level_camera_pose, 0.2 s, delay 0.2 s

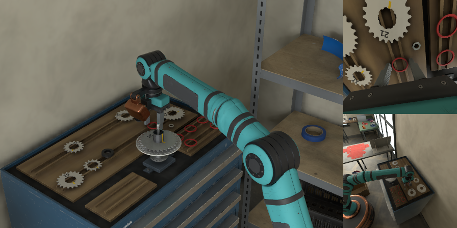R -70 1049 1649, 0 100 0, 78 0 -63, 48. Camera 1073, 0 52 85, 100 1 0
R483762662500600500578500437048

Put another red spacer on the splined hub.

R483763662500600500578500437048
